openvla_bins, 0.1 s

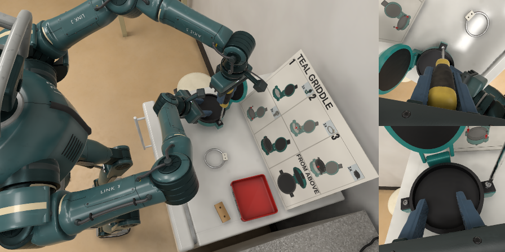R 53 -67 961, 59 -3 81, 52 78 -35, 46. L 109 -90 812, -4 44 90, -78 55 -30, 29. Base. Camera 1743, 4 -43 -90

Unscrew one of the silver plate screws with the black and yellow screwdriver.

128 128 128 128 128 128 106 129 125 128 127 136 145 1 128 128 128
